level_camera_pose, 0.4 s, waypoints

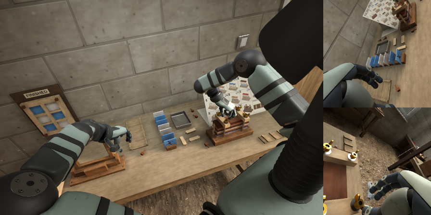R 270 579 633, 4 100 1, 85 -3 -52, 23, tips 12 22 104, 21 58 105, 5 56 105, -8 35 50. L -213 506 432, 0 100 0, -44 0 -90, 41, tips 13 -12 105, 20 -66 105, 5 -66 105, -8 -34 55. Base. Camera 779, -7 61 79, 99 12 0
R567645408504600501585497448023t500500500i500500500m500500500r500500500 L447626358500600500456500410041t500500500i500500500m500500500r500500500 B500500500

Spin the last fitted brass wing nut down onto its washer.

R568642408507600504597492524026t501498500i500501500m500503500r500499505
